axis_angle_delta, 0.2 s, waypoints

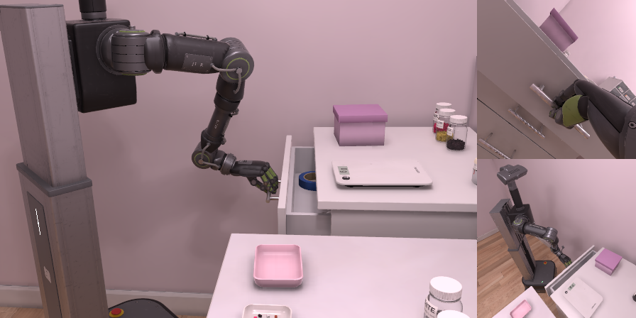R 433 -216 42, 33 -34 -88, 62 -62 48, 4, tips 17 43 111, 25 63 113, 7 62 113, -11 63 112, -28 62 99. Camera -473 -1260 605, 57 75 -32, 79 -61 -3

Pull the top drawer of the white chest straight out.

position: -4.2 4.3 -0.2; rotation: 0.75 0.65 0.14 0.4; gripper: 0.0; thumb: 0.2 1.3 -0.6; index: -0.1 -1.0 -0.3; middle: 0.0 -0.2 -0.1; ring: 0.0 -0.3 -0.1; little: 0.0 -0.2 0.0
